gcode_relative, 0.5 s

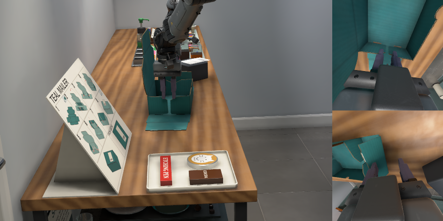R 111 -200 74, -3 28 -96, 10 -95 -28, 60. L 78 127 77, 0 -1 -100, -99 -10 0, 25. Base. Camera -267 1851 607, 19 -93 -32, -98 -19 -5

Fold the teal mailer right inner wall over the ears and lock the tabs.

T1 G91 G1 X-9.1 Y84.2 Z7.1 A11.7 B0.9 C-0.1 S60.0
T2 G91 G1 X0.0 Y0.0 Z0.0 A0.0 B0.0 C0.0 S26.0
